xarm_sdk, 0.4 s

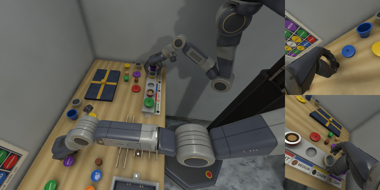R 317 -350 63, 2 0 -100, 97 -26 2, 50, tips 15 14 124, 24 79 126, 6 79 125, -10 40 66, -22 40 59. L 724 64 32, 2 0 -100, -100 9 -2, 19, tips 15 -31 124, 24 -65 125, 7 -65 125, -10 -42 58, -22 -41 53. Base. Camera 484 261 595, -11 -63 -77, -99 13 4
right.set_servo_cartesian([316.6, -349.7, 63.0, 179.1, 0.0, 75.1])
right.set_gripper_position(446)
right.move_thumb(15.3, 13.9, 124.5)
right.move_index(24.0, 79.4, 125.7)
right.move_middle(6.5, 79.1, 125.4)
right.move_ring(-10.1, 40.2, 65.8)
right.move_little(-21.7, 39.6, 59.1)
left.set_servo_cartesian([723.6, 63.8, 32.1, -179.1, 0.2, -95.0])
left.set_gripper_position(172)
left.move_thumb(15.1, -30.8, 123.7)
left.move_index(23.7, -65.3, 124.7)
left.move_middle(6.5, -65.2, 124.6)
left.move_ring(-9.7, -41.9, 57.6)
left.move_little(-21.6, -40.9, 52.7)
base.move(0.0, 0.0, 0.0)

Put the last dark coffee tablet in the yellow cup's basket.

right.set_servo_cartesian([315.6, -347.1, 83.4, 179.1, 0.0, 76.6])
right.set_gripper_position(482)
right.move_thumb(15.3, 11.9, 124.5)
right.move_index(24.0, 81.4, 125.7)
right.move_middle(6.5, 81.1, 125.4)
right.move_ring(-10.2, 40.2, 65.7)
right.move_little(-20.8, 38.8, 59.6)
left.set_servo_cartesian([722.8, 62.8, 56.3, -179.1, 0.2, -95.0])
left.set_gripper_position(43)
left.move_thumb(15.3, -35.3, 122.6)
left.move_index(23.2, -63.6, 124.5)
left.move_middle(6.5, -63.0, 123.9)
left.move_ring(-9.7, -42.0, 57.4)
left.move_little(-21.2, -40.5, 53.0)
base.move(0.0, 0.1, 0.0)
